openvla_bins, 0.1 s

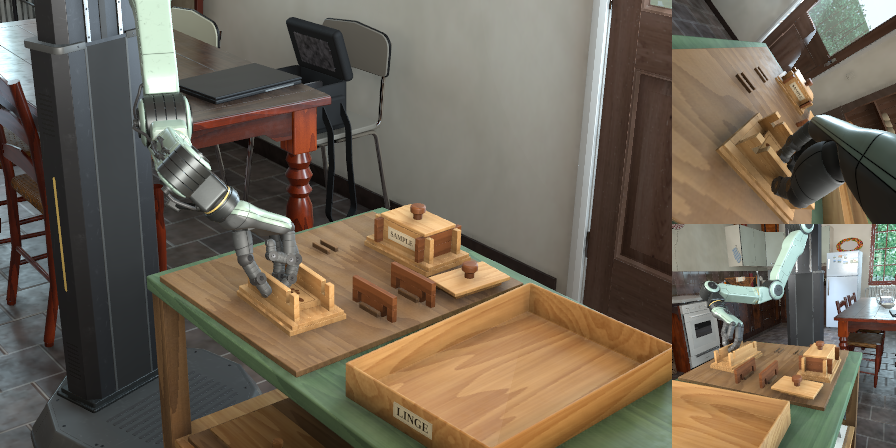R -109 104 1903, 22 97 13, 81 -25 53, 8, tips 19 41 149, 31 68 150, 7 67 150, -14 52 68. Base. Camera 913, 0 -92 -39

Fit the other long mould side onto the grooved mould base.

128 125 127 128 128 128 20 128 126 128 128 129 128 128 129 128 128 128 128 128 128 128
